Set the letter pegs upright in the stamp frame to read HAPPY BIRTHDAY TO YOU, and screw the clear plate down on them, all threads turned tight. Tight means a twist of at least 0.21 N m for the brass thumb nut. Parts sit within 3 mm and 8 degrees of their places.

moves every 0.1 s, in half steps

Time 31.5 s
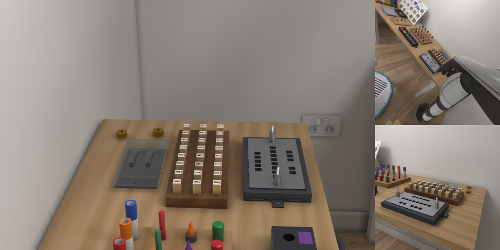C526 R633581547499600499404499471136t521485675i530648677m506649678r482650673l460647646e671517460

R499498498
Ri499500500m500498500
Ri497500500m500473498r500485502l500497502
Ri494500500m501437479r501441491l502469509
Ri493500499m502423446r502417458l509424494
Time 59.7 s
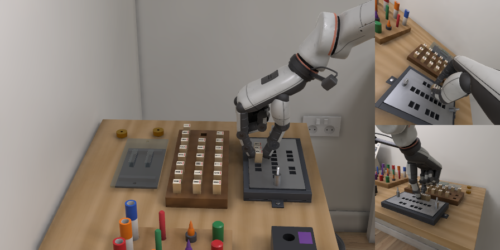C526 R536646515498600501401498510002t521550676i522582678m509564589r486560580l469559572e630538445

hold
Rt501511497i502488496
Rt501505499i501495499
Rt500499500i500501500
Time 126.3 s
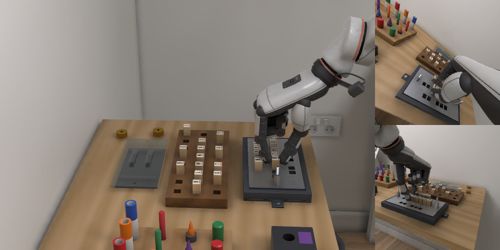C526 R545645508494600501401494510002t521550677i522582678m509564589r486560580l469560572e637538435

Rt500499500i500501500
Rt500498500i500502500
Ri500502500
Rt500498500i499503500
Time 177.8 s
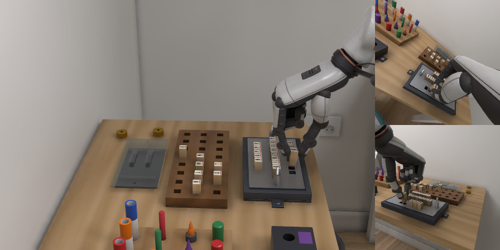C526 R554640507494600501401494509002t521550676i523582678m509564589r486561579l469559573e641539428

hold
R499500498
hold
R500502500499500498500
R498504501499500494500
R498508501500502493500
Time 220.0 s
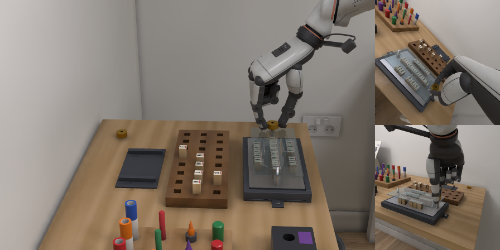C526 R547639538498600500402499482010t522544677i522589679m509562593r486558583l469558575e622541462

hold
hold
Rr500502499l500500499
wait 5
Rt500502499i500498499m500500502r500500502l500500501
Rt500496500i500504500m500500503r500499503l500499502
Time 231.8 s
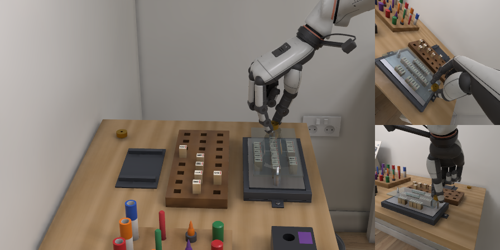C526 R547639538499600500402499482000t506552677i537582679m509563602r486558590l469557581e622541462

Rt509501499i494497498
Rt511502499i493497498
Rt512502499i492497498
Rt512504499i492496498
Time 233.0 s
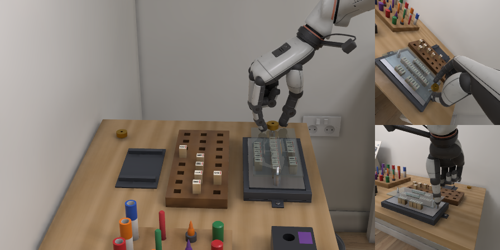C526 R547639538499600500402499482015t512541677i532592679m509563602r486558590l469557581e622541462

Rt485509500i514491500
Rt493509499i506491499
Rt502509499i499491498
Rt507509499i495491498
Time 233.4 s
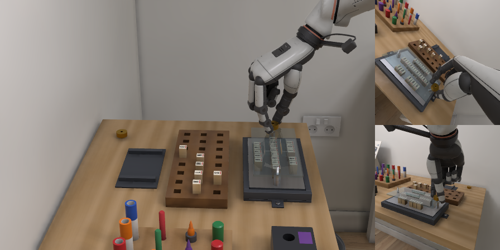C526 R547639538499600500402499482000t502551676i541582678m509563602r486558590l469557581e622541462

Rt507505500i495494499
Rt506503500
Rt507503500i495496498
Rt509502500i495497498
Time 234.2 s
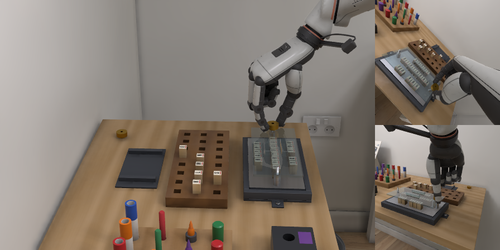C526 R547639538499600500402499482009t516546677i527588679m509563602r486558590l469557581e622541462

Rt509506498i494494498
Rt505499500i496500500
Rt502496500i498503500
Rt501495500i500505500
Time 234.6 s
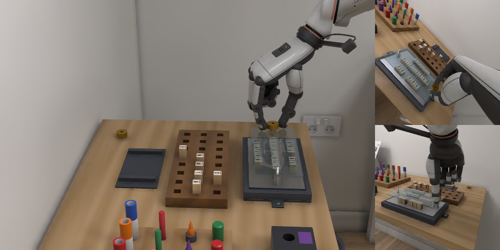C526 R547639538499600500402499482013t521542677i522590679m509563602r486558590l469557581e622541462

Rt498496500i503503500
Rt490500500i509500500
Rt484505500i515495500
Rt483509500i516492500
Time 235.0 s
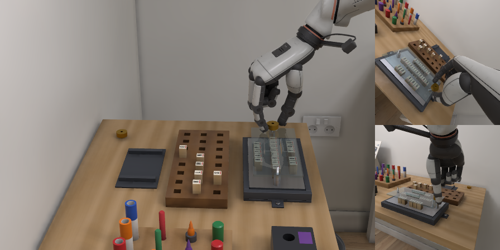C526 R547639538499600500402499482014t511541677i532591679m509563602r486558590l469557581e622541462

Rt490509499i510492499
Rt499509500i502492499
Rt505509499i496492498
Rt507508499i494492498
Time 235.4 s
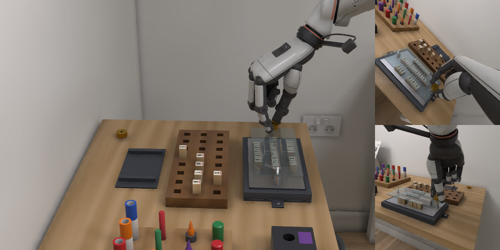C526 R547639538499600500402499482000t504553677i539581678m509563602r486558590l469557581e622541462

Rt507504500i496495499
Rt507502500i496496499
Rt508502500i495497499
Rt509502499i493497498
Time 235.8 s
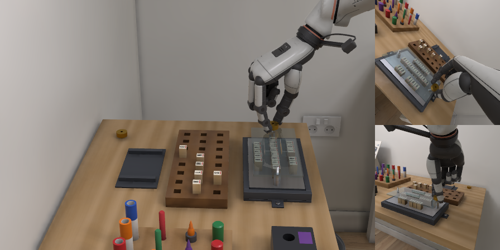C526 R547639538499600500402499482002t507550677i536584679m509563602r486558590l469557581e622541462

Rt510502499i492497498
Rt511503499i492496498
Rt511504498i493495498
Rt510505498i494494498
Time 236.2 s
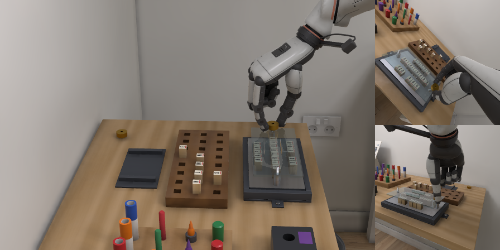C526 R547639538499600500402499482009t515545677i526588679m509563602r486558590l469557581e622541462

Rt508506498
Rt504498500i498502500
Rt502495500i499505500
Rt500495500i501505500
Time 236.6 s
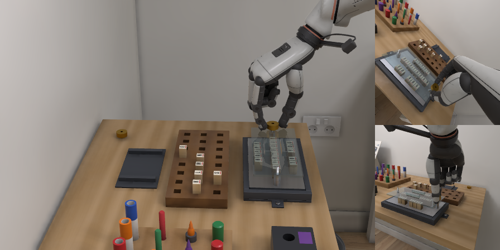C526 R547639538499600500402499482015t521541677i522591679m509563602r486558590l469557581e622541462

Rt493498500i506502500
Rt486503500i513497500
Rt482508500i516492500
Rt487510500i512491500
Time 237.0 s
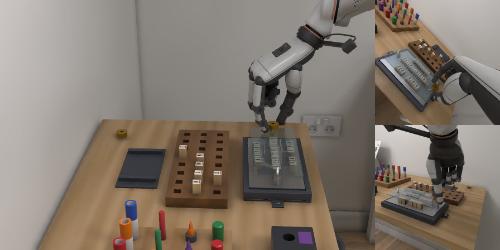C526 R547639538499600500402499482012t507543677i536589679m509563602r486558590l469557581e622541462

Rt495509499i505492499
Rt503509499i498492498
Rt507508499i495492498
Rt507504500
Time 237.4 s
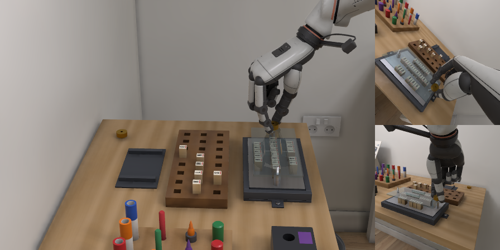C526 R547639538499600500402499482000t504553676i539581678m509563602r486558590l469557581e622541462

Rt506503500i496496499
Rt508502500i496497499
Rt509501499i495497498
Rt510501499i493497498
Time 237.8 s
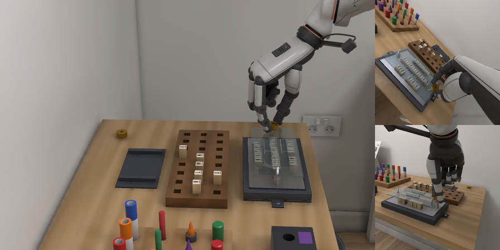C526 R547639538499600500402499482003t508549677i535584679m509563602r486558590l469557581e622541462

Rt511502499i492497498
Rt512503499i492496498
Rt511505499i493495498
Rt510506498i495494498
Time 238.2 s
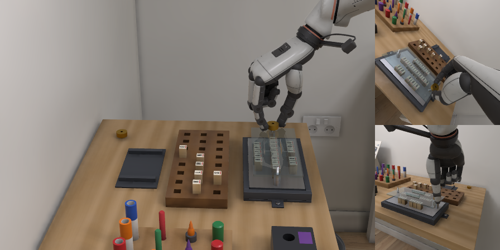C526 R547639538499600500402499482009t517545677i525588679m509563602r486558590l469557581e622541462

Rt505499500i497501500
Rt503496500i499503500
Rt501495500i499504500
Rt497497500i504503500
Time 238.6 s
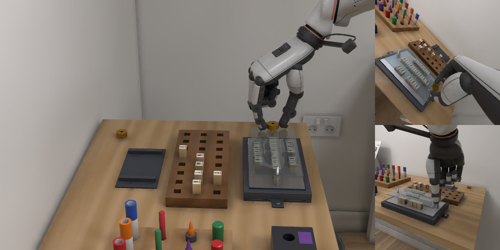C526 R547639538499600500402499482016t521540677i522592679m509563602r486558590l469557581e622541462

Rt489501500i511500500
Rt483506500i516495500
Rt484509500i515491500
Rt491509499i507491499
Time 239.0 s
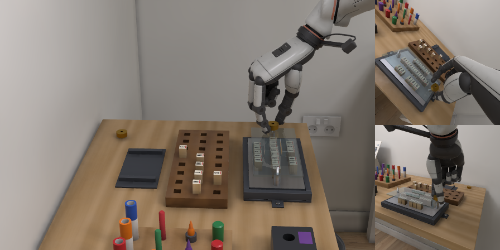C526 R547639538499600500402499482007t503546677i541586679m509563602r486558590l469557581e622541462

Rt500509499i500492499
Rt506509499i496492498
Rt507508500i495492499
Rt506503500i496495499
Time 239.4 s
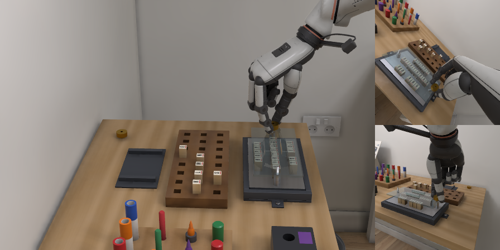C526 R547639538499600500402499482000t504553677i539581679m509563602r486558590l469557581e622541462

Rt507502500i496496499
Rt509501499i495497498
Rt510501499i494498498
Rt511502499i492497498
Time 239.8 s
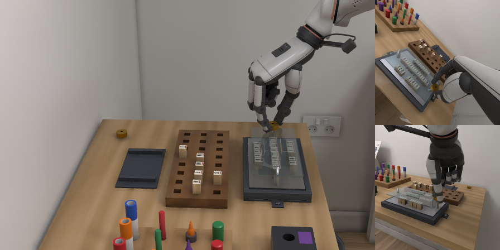C526 R547639538499600500402499482004t509548677i534585679m509563602r486558590l469557581e622541462

Rt512503499i492496498
Rt511504499i492495498
Rt511506498i494494498
Ri496493498
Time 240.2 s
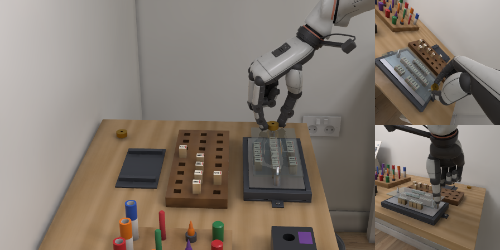C526 R547639538498600500402499482010t518545677i524589679m509563602r486558590l469557581e622541462

Rt504497500i498502500
Rt501495500i499505500
Rt499495500i502504500
Rt492498500i508501500
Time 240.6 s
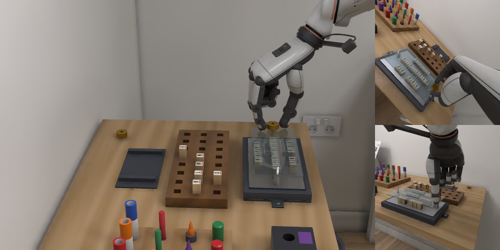C526 R547639538499600500402499482016t521540677i522592679m509563602r486558590l469557581e622541462

Rt485504500i515496500
Rt482509500i516492500
Rt488510499i511491499
Rt497509500i503492499
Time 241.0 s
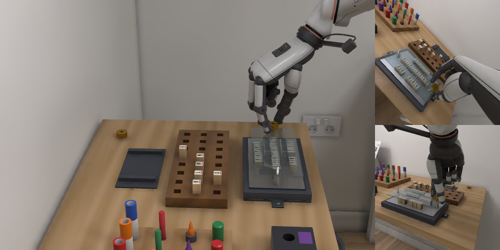C526 R547639538499600500402499482006t502547677i541585679m509563602r486558590l469557581e622541462

Rt504508499i497492498
Rt507508499i495492498
Rt507504500i496495499
Rt507503500i496496499
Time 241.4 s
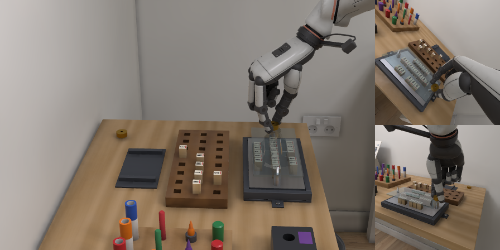C526 R547639538499600500402499482000t505552677i539581678m509563602r486558590l469557581e622541462

Rt508502500i495497499
Rt509502499i494497498
Rt511502499i493497498
Rt512503499i492497498
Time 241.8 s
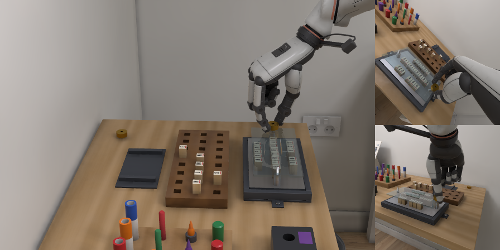C526 R547639538499600500402499482005t509548677i533585679m509563602r486558590l469557581e622541462

Rt512504499i492495498
Rt511505498i493494498
Ri495493498
Rt504498500i497501500
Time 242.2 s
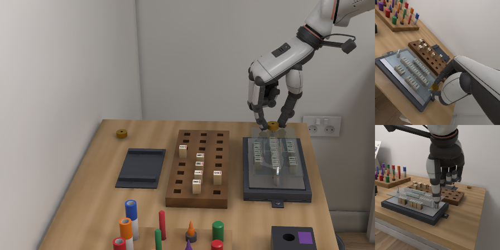C526 R547639538499600500402499482010t520544677i522588679m509563602r486558590l469557581e622541462

Rt502495500i499504500
Rt501495500i501505500
Rt495497500i506503500
Rt487502500i512499500
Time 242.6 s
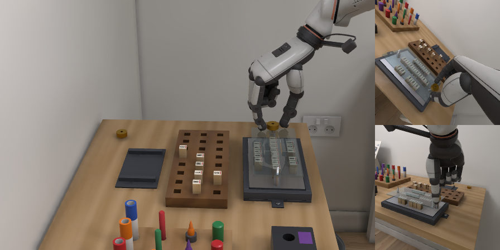C526 R547639538499600500402499482017t518540677i526593679m509563602r486558590l469557581e622541462

Rt482507500i516493500
Rt485510500i514491500
Rt493509499i506492499
Rt502509499i499492498
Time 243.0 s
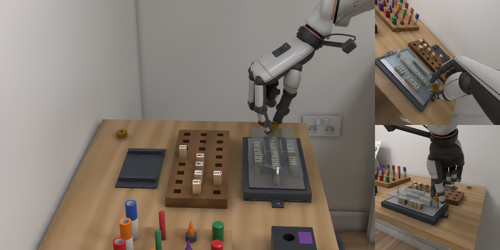C526 R547639538499600500402499482002t501550677i541583679m509563602r486558590l469557581e622541462

Rt507509499i495491498
Rt507505500i495494499
Rt507503500
Rt507502500i495496499
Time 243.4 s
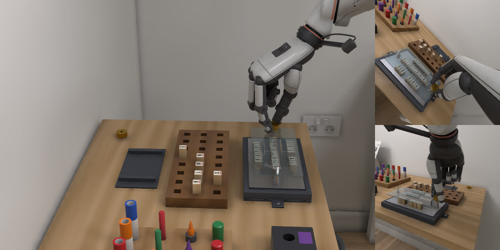C526 R547639538499600500402499482000t505552677i538582679m509563602r486558590l469557581e622541462

Rt509502499i495497498
Rt510502499i493497498
Rt511502499i493497498
Rt511503499i492496498
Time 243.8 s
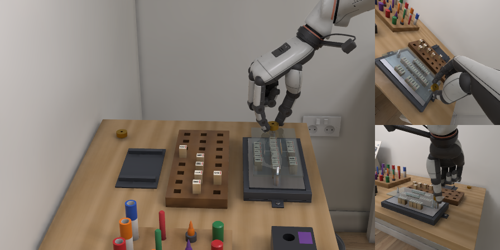C526 R547639538499600500402499482006t511547677i531586679m509563602r486558590l469557581e622541462

Rt511505498i493495498
Rt510506498i494494498
Rt506506498
Rt503503499i499497499
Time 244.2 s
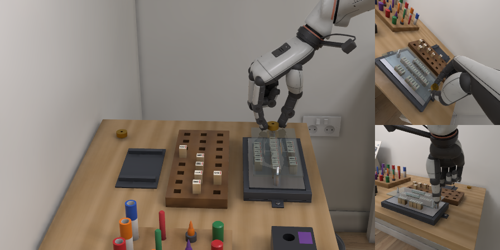C526 R547639538498600500402499482010t520544677i522588679m509563602r486558590l469557581e622541462

Rt502497500i500503500
Rt502495500i500505500
Rt501496500
hold
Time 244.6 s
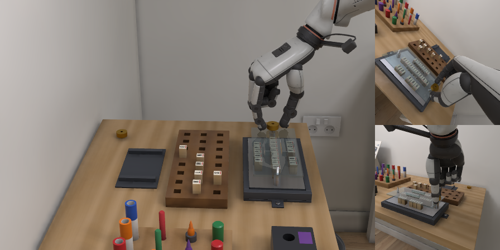C526 R547639538499600500402499482016t522540677i522593679m509563602r486558590l469557581e622541462

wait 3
Ri499500499m500499502r500499502l500499501
Rm500500502r500500503l500500502
Rt500502500i499497500m500499503r500499503l501499503
Rt500506500i500495500
hold
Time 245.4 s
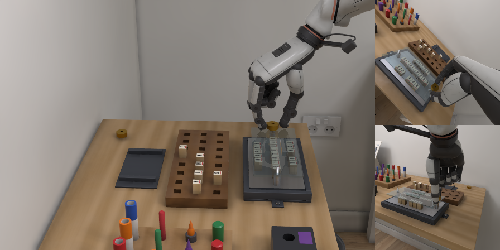C526 R547639538499600500402499482013t522542677i522591678m509562605r486557594l470556584e622541462

Rt500505500i501493500
Rt500501499i500497499
Rt500505498i501494498m500500497r500500497l500500498
Rt500506498i501493497m500499495r500500496l501500496
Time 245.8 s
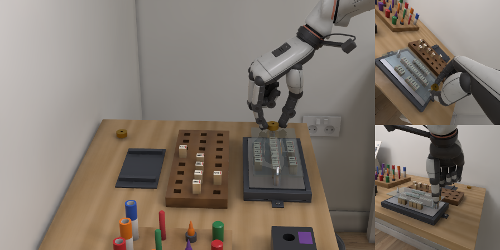C526 R547639538499600500402499482010t522544676i522589678m509562605r486557593l470556584e622541462

Ri501493498r500500496l501501496
Rt500506499m500500495r500500496l501501496
Rm500500495r500500496l501501497
Rr500500496l500501497
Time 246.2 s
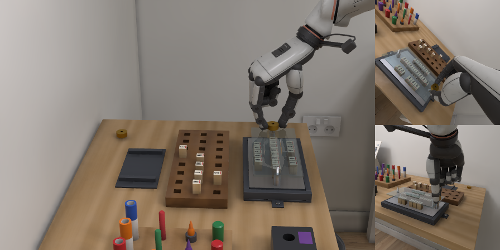C526 R547639538499600500402499482010t522544676i522588678m509561599r486557588l470557579e622541462

Rm500500496r500501496l500501497
hold
Rm500501497r499501497l500501497
hold
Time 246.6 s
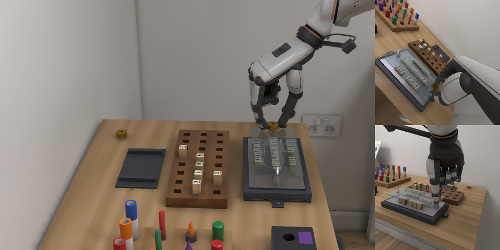C526 R547639538499600500402499482010t522544677i522588678m510562594r486558584l470558575e622541462

Rm499501497r499502498
hold
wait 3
Rt501505499i501495499m500500501r500500501l500500501
Rt500497500i500503500m500500503r500499503l500499502
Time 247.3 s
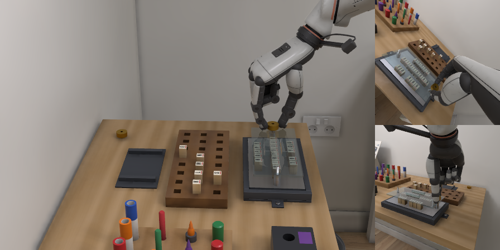C526 R547639538499600500402499482010t522544677i522589678m509563591r486559582l469558574e622541462

Rt499495500i501505500m500500504r500499504l501499503
Rt494496500i506503500m500500504l501499503
Rt486501500i512499500m500500504r500500503l501500503
Rt483507500i516493500
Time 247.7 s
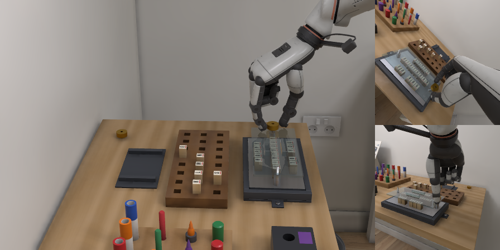C526 R547639538499600500402499482016t515540677i529592678m509563596r486558586l469557578e622541462

Rt485509500i513491500m500500502r500500502
Rt494509500i505492500m500500502r500500502l500500501
Rt502509500i498492499l500500501
Rt507509499i495491498m500500502l501500501
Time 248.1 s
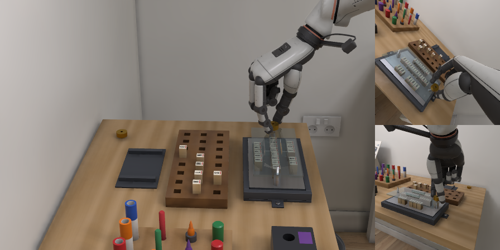C526 R547639538499600500402499482000t502551677i540582678m509563599r486558589l469557580e622541462

Rt508505500i496494499r500500501l501500501
hold
Rt507502500i495496498l500500501
Rt508502499i494497498r500500501
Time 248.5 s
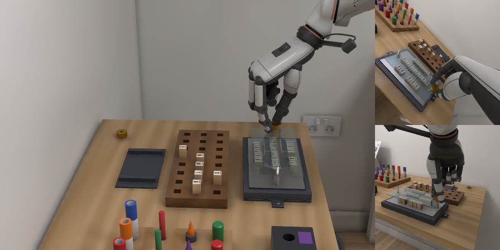C526 R547639538498600500402499482000t506552677i537582679m509563600r486559590l470557581e622541462

Rt510502498i493497497m500500501
Rt511502498i492497497
Rt512503499i492496498
Rt511505499i493495498
